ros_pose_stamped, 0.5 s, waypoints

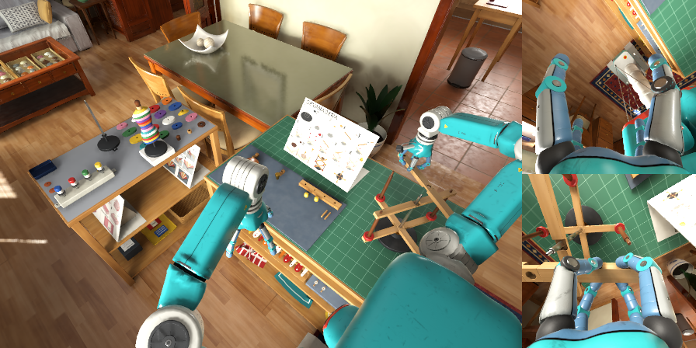R 236 -670 329, 1 -1 -100, 21 -98 1, 31, tips 0 -21 122, 22 0 122, 0 22 122, -23 0 122. L 419 -12 493, 1 0 -100, 0 -100 0, 126, tips 0 73 123, 73 0 123, 0 -73 123, -73 0 123. Base. Camera 148 231 1133, 45 -48 -76, -74 -67 -2
right_pose: {position: {x: 0.2364, y: -0.6704, z: 0.3287}, orientation: {x: 0.994, y: 0.105, z: 0.003, w: 0.004}}
right_gripper: {position: 0.0305}
right_thumb: {thumb_x: 0.0000, thumb_y: -0.0214, thumb_z: 0.1218}
right_index: {index_x: 0.0220, index_y: 0.0000, index_z: 0.1222}
right_middle: {middle_x: 0.0000, middle_y: 0.0225, middle_z: 0.1224}
right_ring: {ring_x: -0.0227, ring_y: 0.0000, ring_z: 0.1222}
left_pose: {position: {x: 0.4187, y: -0.0123, z: 0.4925}, orientation: {x: -1.000, y: 0.002, z: -0.003, w: 0.000}}
left_gripper: {position: 0.1261}
left_thumb: {thumb_x: 0.0000, thumb_y: 0.0727, thumb_z: 0.1231}
left_index: {index_x: 0.0728, index_y: 0.0000, index_z: 0.1231}
left_middle: {middle_x: 0.0000, middle_y: -0.0728, middle_z: 0.1231}
left_ring: {ring_x: -0.0727, ring_y: 0.0000, ring_z: 0.1231}
base: {forward: 0.0000, left: 0.0000, turn_left: 0.000}

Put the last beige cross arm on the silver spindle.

right_pose: {position: {x: 0.2307, y: -0.6707, z: 0.3080}, orientation: {x: 0.992, y: 0.127, z: 0.003, w: 0.004}}
right_gripper: {position: 0.0156}
right_thumb: {thumb_x: 0.0000, thumb_y: -0.0029, thumb_z: 0.1113}
right_index: {index_x: -0.0070, index_y: 0.0030, index_z: 0.1052}
right_middle: {middle_x: 0.0000, middle_y: -0.0075, middle_z: 0.1054}
right_ring: {ring_x: 0.0063, ring_y: 0.0030, ring_z: 0.1052}
left_pose: {position: {x: 0.4182, y: -0.0125, z: 0.4927}, orientation: {x: -1.000, y: 0.002, z: -0.003, w: 0.000}}
left_ring: {ring_x: -0.0728, ring_y: 0.0000, ring_z: 0.1231}
